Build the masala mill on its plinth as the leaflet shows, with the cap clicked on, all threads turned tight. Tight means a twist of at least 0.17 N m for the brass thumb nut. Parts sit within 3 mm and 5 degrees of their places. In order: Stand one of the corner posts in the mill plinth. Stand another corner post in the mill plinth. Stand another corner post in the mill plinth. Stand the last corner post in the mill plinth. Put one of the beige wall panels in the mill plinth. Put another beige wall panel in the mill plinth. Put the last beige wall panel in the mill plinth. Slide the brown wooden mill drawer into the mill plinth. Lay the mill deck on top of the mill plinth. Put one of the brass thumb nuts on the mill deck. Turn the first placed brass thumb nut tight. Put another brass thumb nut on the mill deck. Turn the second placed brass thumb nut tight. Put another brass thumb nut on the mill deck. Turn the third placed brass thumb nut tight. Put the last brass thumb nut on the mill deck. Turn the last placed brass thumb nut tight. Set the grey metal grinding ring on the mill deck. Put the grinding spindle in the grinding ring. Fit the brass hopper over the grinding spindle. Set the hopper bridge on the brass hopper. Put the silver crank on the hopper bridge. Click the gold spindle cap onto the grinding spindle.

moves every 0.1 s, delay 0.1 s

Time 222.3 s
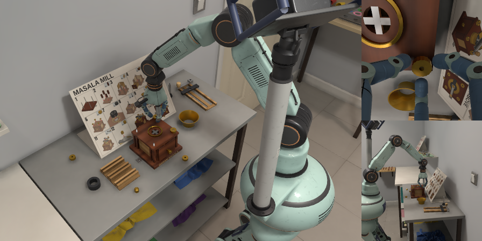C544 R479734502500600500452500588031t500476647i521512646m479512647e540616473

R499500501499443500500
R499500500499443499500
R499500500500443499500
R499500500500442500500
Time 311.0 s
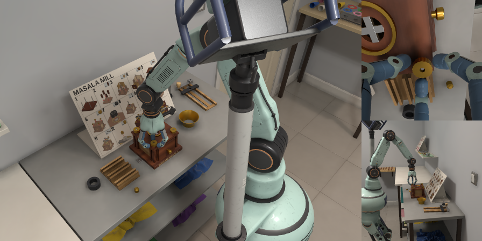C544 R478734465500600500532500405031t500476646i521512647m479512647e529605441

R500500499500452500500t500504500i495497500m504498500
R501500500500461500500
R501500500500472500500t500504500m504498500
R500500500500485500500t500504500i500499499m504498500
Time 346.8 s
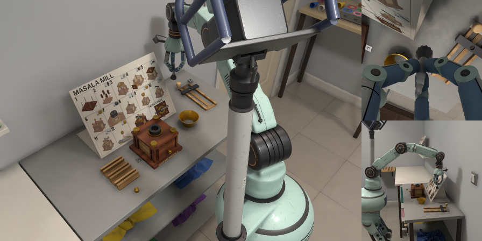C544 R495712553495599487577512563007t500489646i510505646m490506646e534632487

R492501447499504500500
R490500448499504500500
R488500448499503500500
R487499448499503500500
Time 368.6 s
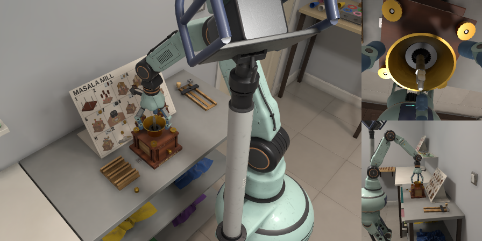C544 R478724483503600500587498549096t500444647i549528646m452528647e533605445

R511481526500509500500i489494500m510494500
R517491541500514500500t500511500i490494500m510494500
R519497548501516500500t500511500i490494500m511494500
R520499549501517500500t500512500i490494500m511494500
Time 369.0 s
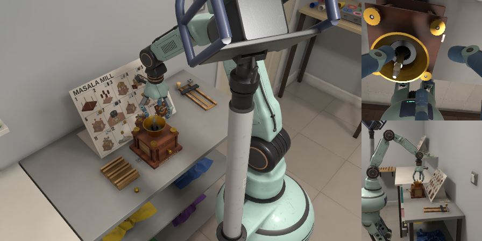C544 R483717496502600499594498535066t500459647i535520647m464520647e535605450

R521499548501518500500t500502500i497499500m503498499
R521500548501517500500t500506499i493496499m507496498
R520500549501517500500t500501500i499499500m502499500
R520500549501517500500t500505499i495497499m506497499
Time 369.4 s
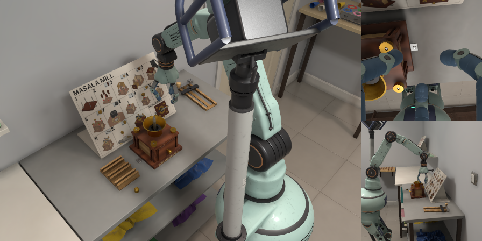C544 R492717518501600499600499510048t500467646i528516646m473516646e536610460

R520500548501518500500t500502500i499499500m500500501
R520500548501518500500t500503499i496498499m503498499
R521500549501517500500t500499501i501501501m499500501
R521500549501517500500t500500501i501501501
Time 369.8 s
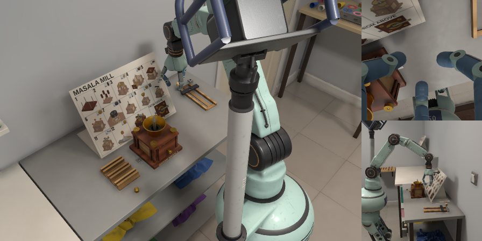C544 R501717539501600499598499483042t500470646i525514646m476514646e537617472

R520501549501517500500i501501501m498501501
R520504548501517500500
R520510547501517500500
R518518544501517500500
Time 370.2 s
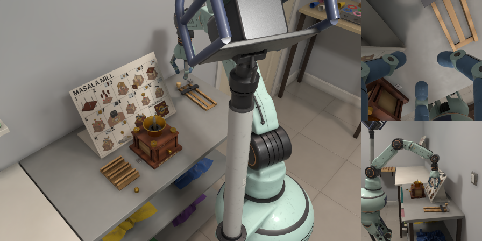C544 R510718561501600499591499458044t500470647i526515647m474515647e539629486

R516529538501517500500
R513538531501517500500
R509545523501517500500
R505547515501516500500
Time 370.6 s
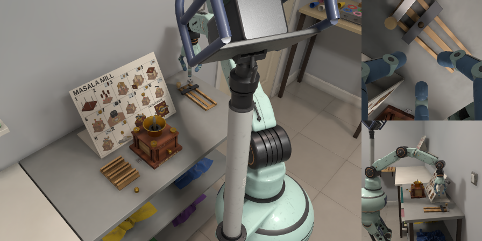C544 R516731577501600499577499436044t500470647i526515647m474515647e540646498

R503543507501514501500
R501534502501510501500
R500519500501505500500
hold
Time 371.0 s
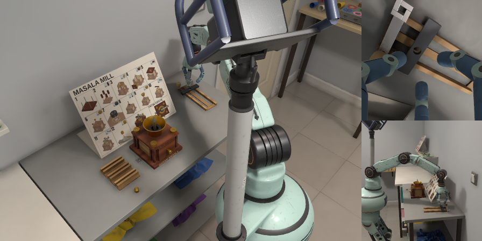C544 R517748579500600499564500423044t500470647i526515647m474515647e540654502

hold
hold
R499509501t500501500i499499500m502499500
R498518501t500505498i494497498m506497498
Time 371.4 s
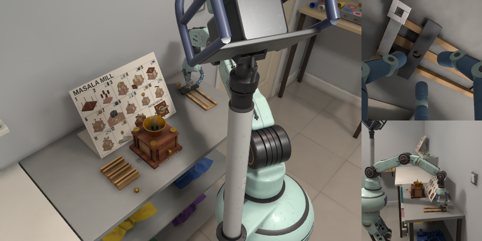C544 R517749580500600500563500423044t500470647i526515647m474515647e540655502

R498522501t500501500i499499500m501500500
R499519500t500504499i496497499m505498499
R500512499t500499501i501500501m499500501
Rt500503499i496498499m504497499
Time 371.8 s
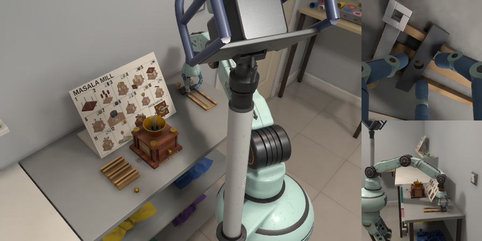C544 R516757580500600500563500423036t500473646i523513646m478513646e539659504

R500500500t500499500i501501500m498501500
Rt500504500i496498500m503498500
hold
hold
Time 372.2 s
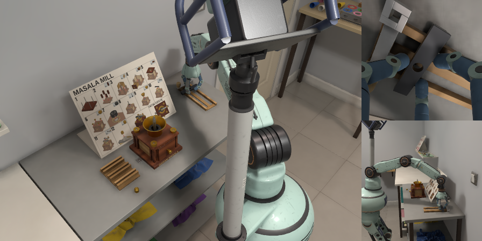C544 R516758580500600500563500423032t500476646i520512646m480512646e539659504

Rt500499500i496498500m499500500
Ri496497500
Ri496497500
Ri496497500
Rt500503499i498498498m503498499
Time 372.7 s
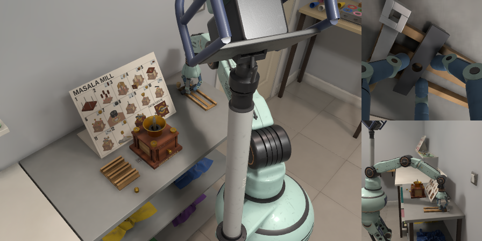C544 R516758580500600500563500423030t500474647i517510647m479512646e539659504

Rt500507497i494496496m508496497
R500501500
Rt500507498i496496498
R500503500m502497499
